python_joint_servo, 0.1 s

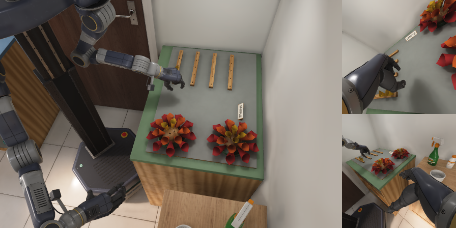R joints 17 44 -11 45 65 -104 -47, 500 -124 174, -55 42 -72, 52 85 10, 96, tips 15 -12 123, 21 106 124, 4 106 125, -13 107 122, -28 104 102. L joints 24 -29 5 121 -28 -53 34, 278 408 114, 2 22 -98, -58 -79 -18, 20, tips 15 -22 124, 15 -72 125, 6 -43 74, -10 -40 66, -21 -38 60. Torso joints 698. Base. Camera 899 -103 1066, -45 34 -83, 65 76 -5
right.servo_j([0.288, 0.773, -0.196, 0.783, 1.141, -1.814, -0.818])
right.gripper.move(0.096)
right.move_thumb(0.015, -0.012, 0.123)
right.move_index(0.021, 0.106, 0.124)
right.move_middle(0.004, 0.106, 0.125)
right.move_ring(-0.013, 0.107, 0.122)
right.move_little(-0.028, 0.104, 0.102)
left.servo_j([0.420, -0.513, 0.085, 2.116, -0.484, -0.920, 0.588])
left.gripper.move(0.020)
left.move_thumb(0.015, -0.022, 0.124)
left.move_index(0.015, -0.072, 0.125)
left.move_middle(0.006, -0.043, 0.074)
left.move_ring(-0.010, -0.040, 0.066)
left.move_little(-0.021, -0.038, 0.060)
torso.move(0.698)
base.move(0.000, 0.000, 0.000)

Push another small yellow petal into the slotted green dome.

right.servo_j([0.288, 0.773, -0.196, 0.782, 1.140, -1.814, -0.819])
left.servo_j([0.444, -0.467, 0.109, 2.086, -0.526, -0.994, 0.693])
left.move_middle(0.006, -0.044, 0.074)
left.move_ring(-0.010, -0.040, 0.065)
left.move_little(-0.021, -0.039, 0.059)
